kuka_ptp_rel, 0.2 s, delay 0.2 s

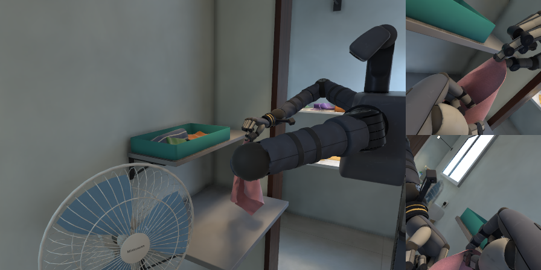R joints 113 48 -127 117 73 14 21, 498 -15 1147, 24 62 -74, 28 69 67, 0, tips 15 38 123, 17 52 125, 7 44 67, -10 41 59, -22 41 54. L joints 77 52 -103 116 -12 -2 161, 463 1 1055, -24 -90 -37, -97 26 0, 4, tips 15 -33 124, 16 -60 125, 6 -43 74, -10 -40 66, -22 -39 60. Torso joints 765. Base. Camera 24 1109 1419, 51 -83 -21, -85 -52 0

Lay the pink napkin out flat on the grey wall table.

L: PTP_REL {A1 -2.60, A2 0.22, A3 1.61, A4 -0.08, A5 -0.45, A6 -0.27, A7 -0.63}
L: GRIP(0.0)
L: SET_thumb({thumb_x 0.5, thumb_y -2.0, thumb_z -0.5})
L: SET_index({index_x 1.0, index_y 3.5, index_z -0.9})
